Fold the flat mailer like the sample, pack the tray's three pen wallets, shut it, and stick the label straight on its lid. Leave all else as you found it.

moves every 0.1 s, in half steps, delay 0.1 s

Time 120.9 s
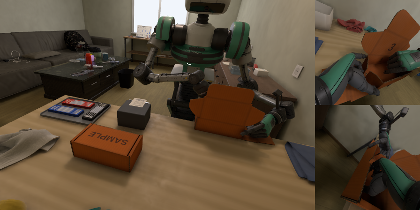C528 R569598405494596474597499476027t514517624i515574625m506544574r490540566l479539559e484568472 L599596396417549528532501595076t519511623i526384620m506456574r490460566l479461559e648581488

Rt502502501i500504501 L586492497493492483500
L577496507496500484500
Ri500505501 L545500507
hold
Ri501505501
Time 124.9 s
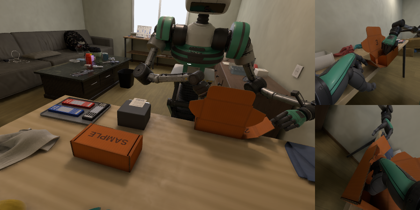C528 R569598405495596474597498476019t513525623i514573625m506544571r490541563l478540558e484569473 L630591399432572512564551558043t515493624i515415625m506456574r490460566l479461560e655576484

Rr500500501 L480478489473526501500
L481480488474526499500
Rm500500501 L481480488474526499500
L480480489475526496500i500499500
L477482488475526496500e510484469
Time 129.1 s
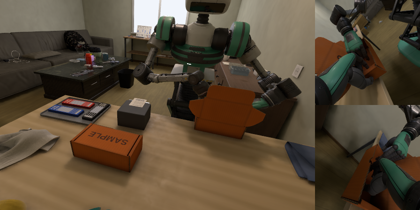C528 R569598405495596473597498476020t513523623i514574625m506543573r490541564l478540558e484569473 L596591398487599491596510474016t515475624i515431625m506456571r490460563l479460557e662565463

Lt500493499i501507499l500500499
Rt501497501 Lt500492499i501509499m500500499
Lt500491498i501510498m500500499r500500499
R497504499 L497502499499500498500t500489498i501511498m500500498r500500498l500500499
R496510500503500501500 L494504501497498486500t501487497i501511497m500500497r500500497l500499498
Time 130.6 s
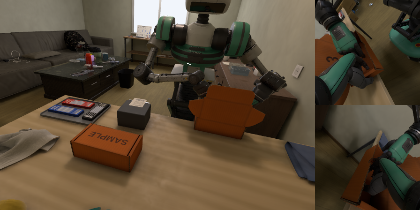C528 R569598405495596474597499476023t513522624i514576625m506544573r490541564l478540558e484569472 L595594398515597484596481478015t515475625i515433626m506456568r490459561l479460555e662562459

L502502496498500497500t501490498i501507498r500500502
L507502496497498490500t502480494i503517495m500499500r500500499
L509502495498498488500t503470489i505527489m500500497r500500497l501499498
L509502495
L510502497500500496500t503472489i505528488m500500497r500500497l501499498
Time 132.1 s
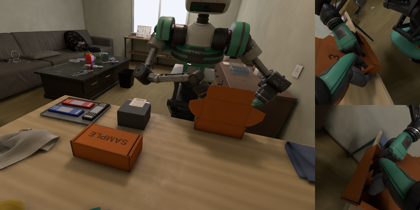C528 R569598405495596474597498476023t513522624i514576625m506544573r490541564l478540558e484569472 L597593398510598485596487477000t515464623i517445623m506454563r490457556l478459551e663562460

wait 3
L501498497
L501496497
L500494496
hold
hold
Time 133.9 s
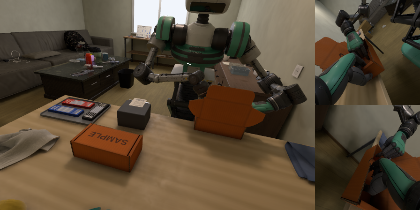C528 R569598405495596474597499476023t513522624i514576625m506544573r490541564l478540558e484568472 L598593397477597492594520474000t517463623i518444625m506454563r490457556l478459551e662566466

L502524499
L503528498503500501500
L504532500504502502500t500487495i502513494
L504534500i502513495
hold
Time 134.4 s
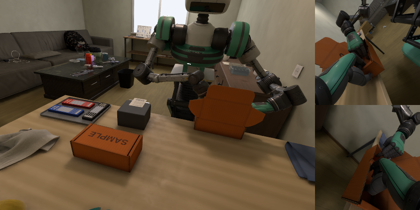C528 R569598405495596474597498475022t512523624i514577625m506544573r490541564l478540558e484568472 L598593397475596492594522473000t517462623i517443624m506453563r490457556l478459551e662566466

hold
L502530499
L502524499504498495500
L500516500502498492500
L498510501502498487500
L498504501499498487500
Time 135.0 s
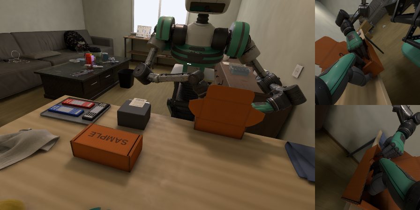C528 R569598405495596474597498475023t512523624i514577625m506544573r490541564l478540558e484569472 L598593397477597492594520474000t517462623i517443625m506453563r490457556l478459551e662566466

L498502501
hold
hold
R493512499
R492504498 L499504498
R493502495 L500504496502500499500
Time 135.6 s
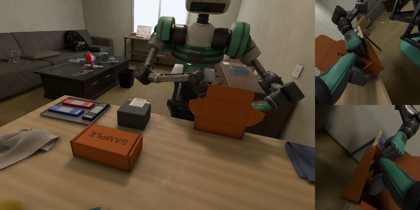C528 R569598405495596474597499475023t513522624i514577625m506544573r490541564l478540558e484569472 L598593397483598491596514475000t516462623i517443625m506455562r490457556l478459551e663565465

R494504490501498502500 L500504491
R492504482501498502500 L495504482
R484504472501498502500 L488504475500498500500
R470504464501498502500 L475504468500496500500
R457504460500496500500 L460504465
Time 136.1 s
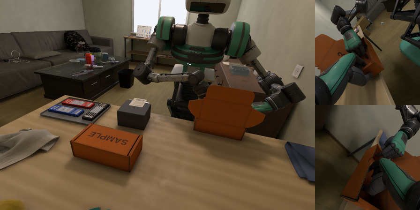C528 R567597402494597475597500477025t515519624i515576626m506544573r490541564l478540558e484567471 L597593395483598491596514475000t516462623i517443625m506454562r490457556l478459551e661565462

R440506458 L443504464502496499500
R426506459501496502500 L430504462502496499500
R420506460 L423504466500496500500
R421506467 L426504471
R436506477502498499500 L440504479500498500500
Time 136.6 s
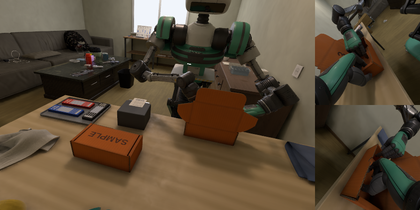C528 R553597393495597475598500480026t515519624i515576626m506544573r490541564l478540558e479564470 L583593386484598491597514478000t516463623i517444625m506455562r490457556l478459551e651567452

R454506485 L457504485
R476506491 L477504492500498500500
R490506494501500502500
hold
hold
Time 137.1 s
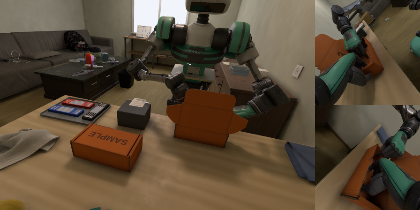C528 R543597389496597475598500481025t515519624i515576626m506544573r490541564l478540558e475562471 L574593383484598491597513479000t516463623i517444625m506455562r490457556l478459551e645568448

L499500498
hold
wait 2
R497516499 Lt501489496i501511495
R496526500 L500500500499500498500t500495498i500505498
R496528500 L497500499500502491500t500501500i500499500
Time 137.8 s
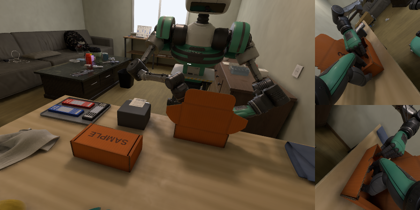C528 R544597389495597475598499481026t515519624i515575625m506544573r490541564l478540558e475562471 L574593383484598490597513479000t516463623i517443625m506455562r490457556l478459551e645568448

L495496496498504485500
L496488493t501502500i501499500
L500478496499500498500i500498500
L503460501505496509500t500503500i500496500
L509446504508488514500t500511501i499489501m500501505r500502504l500501502
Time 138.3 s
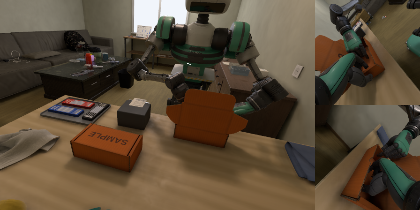C528 R544597389495596474598500480026t514519624i514575625m506544573r490541564l478540558e475563471 L573589383490599489597507478003t516466623i517441625m506455563r490457556l478459551e644566446

L523442503512480516500t499515501i498485500m500501506l501502505
L539446496516474516500t499513501i498487500m500500506r500502507l500501504
L562460479521472516500m500500506r500500504
L577474461522472515500t500504500m500500505r500500502l500500502
L572488441522472515500t500502500m500501504r500500502
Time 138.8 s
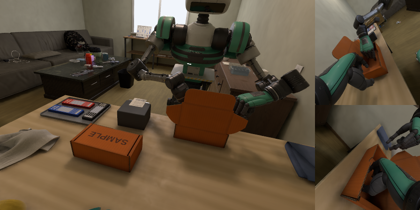C528 R544597389495596474598500480026t514519624i514575625m506544573r490541564l478540558e475563471 L583576382478597499597522499025t515481624i515425625m506456571r490459562l478460556e650565448

L555496427521470513500r500500502
L533502424519470512500m500500501r500500502l501500502
L512504431517470509500m500500501r500500502
L486506448515470510500
L468504468514470508500l500500501
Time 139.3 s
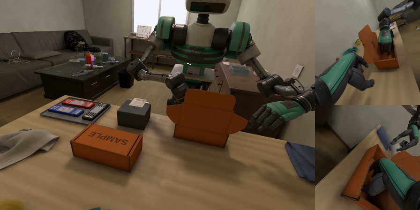C528 R544597389495596474598500480026t514518624i514575625m506544573r490541564l478540558e475563471 L592575366466594508591531528027t515482624i515424625m506456574r490459565l479460558e648562444

L460504491513472506500r500501501
L462502506511476503500
L474502508505486501500
Ll501501501
L498502497500498500500
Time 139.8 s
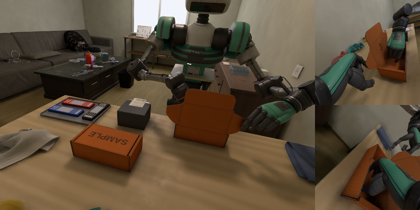C528 R544597389495596474598500480026t514519624i514575625m506544573r490541564l478540558e475563471 L584575366460591509583531547027t515482624i515424625m506457574r490460566l478460559e646565446

hold
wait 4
L500506496
L500508496
hold
hold
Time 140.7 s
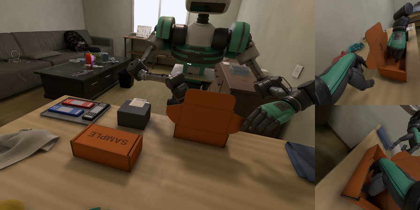C528 R544597389495596474598500480026t514518624i514575625m506544573r490541564l478540558e475563471 L584576366460591509582531547027t515482624i515424625m506457574r490460566l479461560e647565446

hold
L498502517503494498500
L497502539506486499500
L495502551506480499500
L492502551504478500500
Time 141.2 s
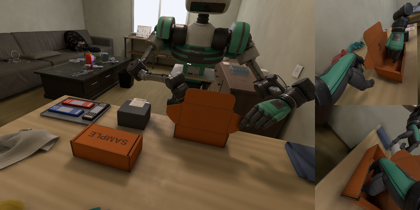C528 R544597389495596474598500480026t514518624i514575625m506544573r490541564l478540558e475563471 L584576371460591508579530553027t515482624i515424625m506457574r490460566l479461560e649567450

L484502548502476499500
L476502543499474498500
L466502538499474498500
L457502529497476499500
L451502519497476499500
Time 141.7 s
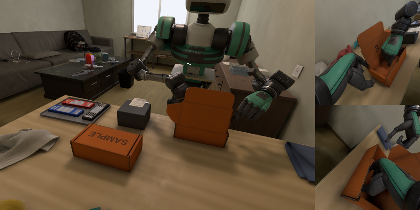C528 R544597389495596474598500480026t514518624i514575625m506544573r490541564l478540558e475563471 L579576382461592499566529570028t515482624i514423625m506457574r490460566l479461560e655571464

L448504506496474500500i501501501
L450504496496474500500
L450504489496476500500i501500501
L454504480494478501500i501500500
L460506474494480501500i501499500
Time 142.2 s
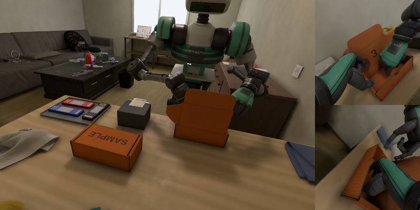C528 R544597389495596474598500480026t514518624i514575625m506544573r490541564l478540558e475563471 L568576383462591487549532581026t515482624i515426626m506457574r490460566l479461560e649576467

L470504471494482501500
L478504473496486500500i500498500
L485504481497492499500i500497500
L491502489499496498500
L496502500498500497500i500496500
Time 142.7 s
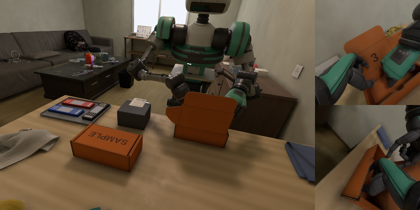C528 R544597389495596474598500480026t514518624i514575625m506544573r490541564l478540558e475563471 L562576378463590478539536585026t515482624i516426626m506457574r490460566l479461560e640580465

R495526499 L498500513498504492500i499496500
R495518499503500501500 L500502537493512488500i499496500
R497504499503502501500 L503502554490518483500
R497472499504506500500 L506504559485524478500
R496438500505508497500 L509504552484528477500
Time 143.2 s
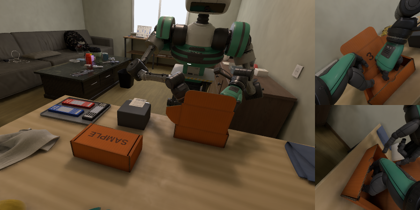C528 R543597389495597475598500479026t514519624i515575625m506544573r490541564l478540558e475563471 L562576386470592475549537579028t515482624i515422626m506457574r490460566l479461560e644579468

R488412507506508490500t500499500i500501500m500500502r500500502l500500501 L506506538487530477500i500501500
R475416517509508483500i500501500 L500508521491532480500i500502500
R450432522513510479500m500500501 L491512500494532481500
R430452522514512476500 L485518490495532480500
R415472521512514477500l501499501 L479520484497532479500
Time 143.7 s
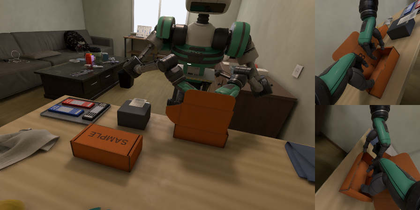C528 R537579393505598482595490471027t514518624i515576625m506543574r490541566l478540559e470559472 L563578392481594472574533559027t515482624i515424626m506457574r490460566l479461560e653573466

R409486517512516477500 L478522482498534480500
R407494511513518479500 L479524484499534482500
R407496502516520479500 L483528487499534482500
R409496485516524479500 L485532490500534484500
R413498464513528479500 L489534493498534485500
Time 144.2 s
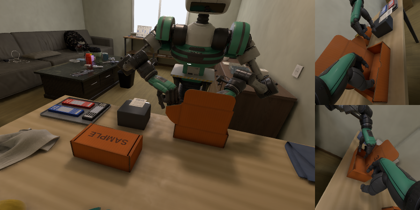C528 R514575396523597491586476455027t514518624i515576625m506543574r490541566l479539560e459560484 L558585388489596475592519533027t515482624i515424626m506457574r490460566l479461560e651568454

R434500448512530481500 L492534493498534488500
R459502440512532484500 L496534493498534488500
R493502447510532485500 L500534496498536488500
R517504461508532486500 L501532497497536490500
R535502480507528489500 L501528497497536490500
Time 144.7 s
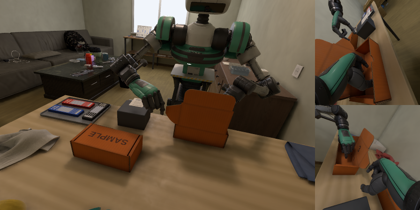C528 R504575384536593493566469432027t514518624i515576625m506543574r490541566l479539560e460559483 L556593387493597475600508503027t515482624i515424626m506457574r490460566l479461560e648566448

R538500494508524493500 L499526498498534488500
R526498501505516497500 L500528496497528490500
L500530496499520494500
L501526497501512497500
L501526497
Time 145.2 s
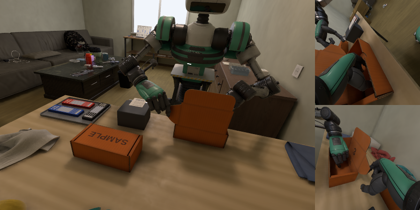C528 R509575383539592491554469422027t514518624i515576625m506543574r490541566l479539560e461561483 L556598386494596474598500479027t516483624i514424625m506457574r490460566l479461560e644564444

hold
R501502495 Lt500499501
Li501499500
R504502507502504499500
R511502524505510497500e482502529
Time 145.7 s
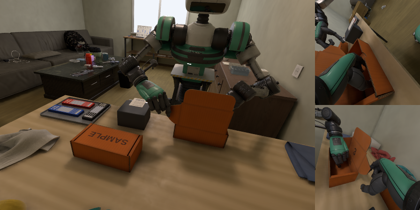C528 R510575383539592491554469422027t514518624i515576625m506543574r490541566l479539560e461561483 L556598386493596473597500478027t513482624i514425625m506457574r490460566l479461560e644564444

R520500539506518499500e475506542 Lt503500501
R526500545506524499500e478508550 Li501499501
R534502543502526499500 Lt504499500
R540502535501526502500i501498500
R547502526499526503500 Lt504499500i501498501
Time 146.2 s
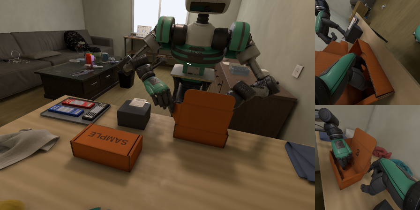C528 R516575393538591486538471412028t514518624i514578626m506543574r490541566l479539560e457563493 L556598386493596473597500478027t513482625i515425625m506457574r490460566l479461560e644564444

R551502512499526503500i501496500 Lt505499500
R555502499497526502500
R554502485497528502500 Lt506499500
R549502477497528502500
R541502467497526502500i501500500
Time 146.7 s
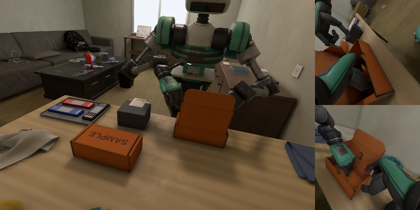C528 R528575394532591476516469406026t514518624i515574625m506543574r490541566l479539560e463569495 L556598386493596473597501477027t513483624i515425625m506457574r490460566l479461560e644564444

R534504462495522503500i501501500 Lt506499500
R526504460492520502500i501502500 Li501497500
R518504462492518502500 Lt506499501
R512504468497514502500i500503500 Lt507499501
R505502476499510503500i500503500 Li501498501
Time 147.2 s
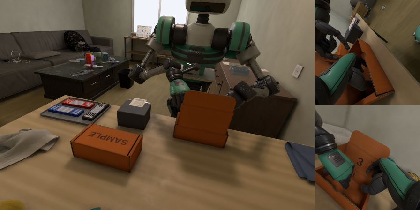C528 R534575385526590465499464407026t514518624i516573625m506543574r490541566l479539560e474574489 L556598386493596474597501477027t514482624i515424625m506457574r490460566l479461560e644564444

R501502486i499504500 L503526501
R501500506502500496500
R504498532507498484500i499505500 Lt507500500i500498501
R500496553511500475500
R491498565515502471500
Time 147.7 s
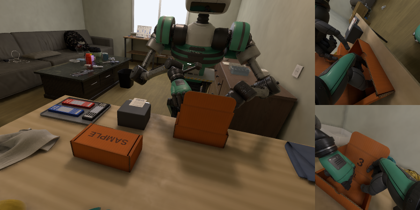C528 R535575386528590466496466406027t514518624i515576625m506543574r490541566l479539560e476576489 L556598386493596474597501477026t514482625i516424626m506457574r490460566l479461560e644564443

R472498564519502473500
R449498556523504480500 L503526501502498496500i500497500
R431496544522506485500i500498500
R421494531520508486500e450478538
R418494521517508486500 Lt508500500
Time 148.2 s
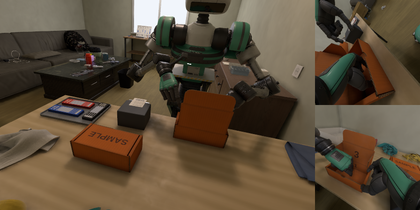C528 R526573403546586479486483402028t514518624i515578625m506543574r490541566l479539560e469576502 L556598386493596474597501477027t514482624i515424625m506457574r490460566l479461560e644564443

R417492515515508487500
R418494517515506487500
R418494517515508487500
R436496513513506490500 Lt508500501i499497501
R466498505
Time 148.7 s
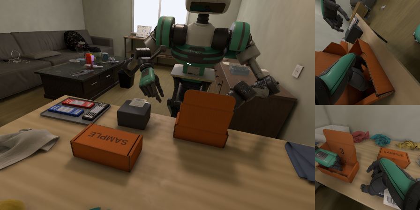C528 R505571409555582486478498402027t514518624i515576625m506543574r490541566l479539560e459570511 L556598386493596473597501477027t514482624i515425625m506457574r490460566l479461560e644564443

L504526500
hold
Lt509500500i500496500
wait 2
R500502496
hold
R500502496
R500502496 Lt509500501i499497501
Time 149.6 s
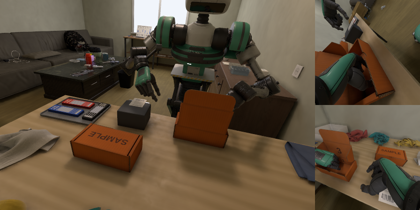C528 R503571410556582487478500402027t514518624i515576625m506543574r490541566l479539560e457569513 L556598386493596473597500477027t514482624i515424625m506457574r490460566l479461560e644564443

hold
hold
Lt510501500
Rt500499500 Lt509501500
R476504502502502503500t500493500i500506500 L503518501
R437506511504502511500t500491500i500508500 L504504502i500499500
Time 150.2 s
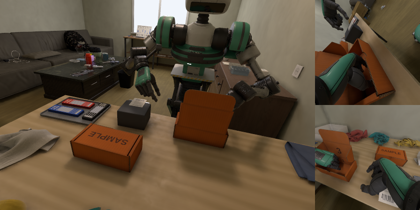C528 R503571409556582487478500402028t514517624i515576625m506543574r490541566l479539560e457569513 L556598386493596473597500477027t515482624i514423626m506457574r490460566l479461560e644564443

R407508518504504516500 L504472502
R397508522505504518500 L503432505i501501500
R399508525506504519500t501499500 L503404514t497500500i501502500
R399508525506502519500 L505404529t493500500
R400508522506502519500 L510430534506492503500t492500500
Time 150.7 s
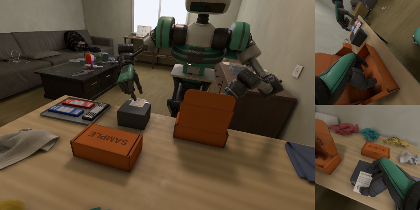C528 R479573415543590490474501403040t515509624i515584625m506543574r490541566l479539560e450562521 L557584388494596474597500478028t521482625i515423626m506457574r490460566l479461560e645561441

R399510521506504519500 L517460530514480508500
R400508522505504520500 L522484522518472511500
R400508522504504519500 L523488519519468512500
R400508522505504518500 L522490518520468511500
R400510522506504519500 L521490516521468513500
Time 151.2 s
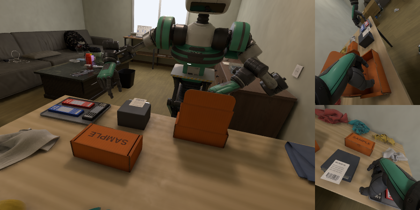C528 R453575421528596492471501404040t515509624i515584625m506543574r490541566l479539560e446555529 L561575395491598485600509498027t515482625i515424626m506457574r490460566l479461560e651560444

R400510522506504519500 L522492510520468511500
R400510522506504519500 L523494508519468512500
R400508522505504520500 L523498503519470512500
R400510522505504520500 L523500501520470511500e520508530
R400510522506504519500 L524500498520468511500
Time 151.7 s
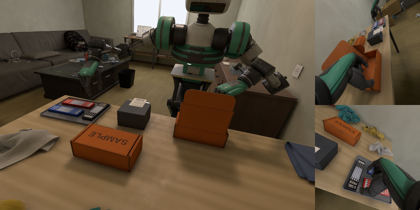C528 R427578427512599497468501405040t515509624i515584625m506543574r490541566l479539560e444550532 L567574397482598498595518527027t515482625i515424626m506457574r490460566l479461560e659560452

R400510522506504519500 L524500498520468511500
R425506517504502516500 L523500496519470512500
R464502509 L522502494519470512500
L524502493519468512500
R502500499 L526502492520468511500
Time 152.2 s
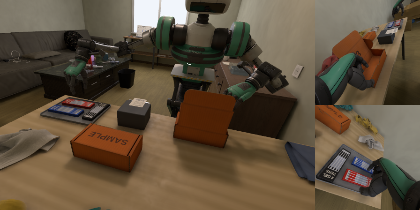C528 R409580431500600500466501406040t515509624i515584625m506543574r490541566l479539560e442547533 L572574396471595509581520555027t515482625i515424626m506457574r490460566l479461560e663561459

L525502491520468511500
L524502489519470512500
L524502486519470512500
L526502485519468512500
L525502483519468512500
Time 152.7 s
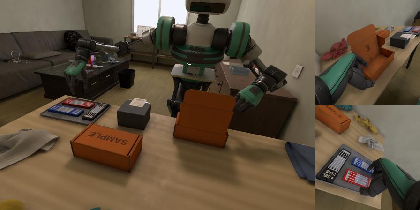C528 R409580431500600500466500406040t515509624i515584625m506543574r490541566l479539560e442547533 L578574394457589515561516578027t515482625i515424626m506457574r490460566l479461560e666561465

L524502482519468512500
L523504480520470511500
L524506477520470511500
L524504473519468510500
L525504472518468511500
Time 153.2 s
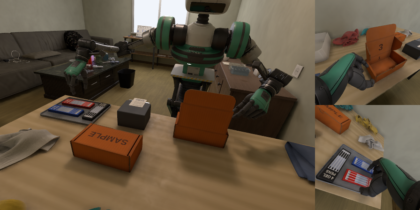C528 R409580431500600500466500406040t515509624i515584625m506543574r490541566l479539560e442547533 L584575388443581516536506593027t515482625i515424626m506457574r490460566l479461560e667563469

L513504474515476514500
L493508479512488521500
L476508482508498526500
L471510482504500528500
L473508481504500528500
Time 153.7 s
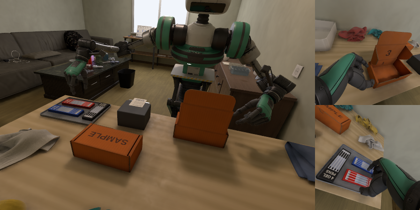C528 R409580431500600500466500406040t515509624i515584625m506543574r490541566l479539560e442547533 L583576383430570516522499597027t515482625i515424626m506457574r490460566l479461560e663567470

L471510482507500528500
L474518487505500520500
L477530497501500511500
L481534504
L486528503
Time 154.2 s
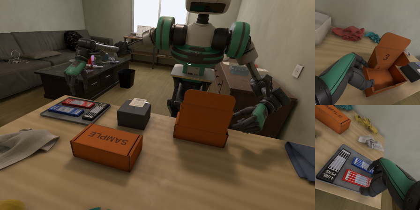C528 R409580431500600500466501406040t515509624i515584625m506543574r490541566l479539560e442547533 L575580380418554519523500597027t515482625i515424626m506457574r490460566l479461560e656573469

L490522503
L494522501
L497520502
L498520504
Lt496499500i498500500
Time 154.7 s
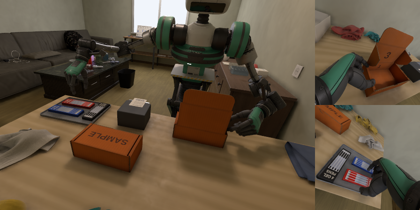C528 R409579432500600500466500406040t515509624i515584625m506543574r490541566l479539560e442547533 L574583380418554518522502597027t518483625i517424626m506457574r490460566l479461560e654574471

hold
Lt494499499
Li497500499
Lt493499499
R499498498 Lt492499500i496500500
Lt495498500i497501500
L497518502t497492499i499507499m500500498r500500498l500499498
Lt498486498i500513498m500500497r500500497l500500497
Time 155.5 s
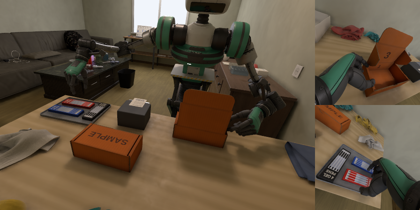C528 R409579432500600500466500406040t515509624i515584625m506543574r490541566l479539560e442547533 L574583380417554518522502597027t517482624i516424625m506457574r490460566l479461560e654575471

Lt498486498l501500497
Lt498491499m500500497r500500497l501500497
R499504498t500499500i500501500 Lt497501500i498505499m500500497r500500497
R495522496 Lt497505501i498503500m500500497l500500498
R489544493500502500500 Lt497507501i498501500m500500497r500499497l500499498
